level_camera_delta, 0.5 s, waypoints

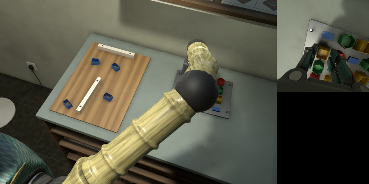R 266 1045 801, 0 100 1, 96 0 -29, 41. Base. Camera 1091, 1 82 57, 100 -1 0

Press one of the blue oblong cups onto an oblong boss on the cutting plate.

R478466507500493500496 B500500500
